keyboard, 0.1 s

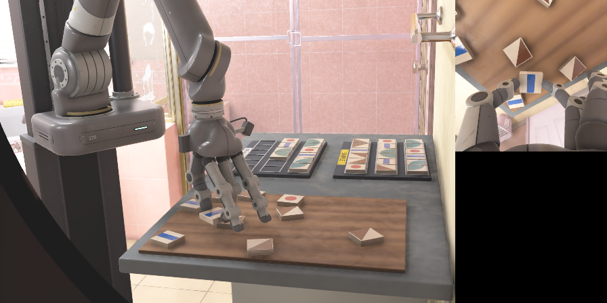R -45 402 1080, 2 100 -2, 58 -3 -81, 43, tips 0 -35 176, 30 111 167, 0 31 178, -30 111 167. Base. Camera 472, -1 26 96, 100 6 0

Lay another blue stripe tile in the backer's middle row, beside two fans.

> d7 r3 w21 q2 x15
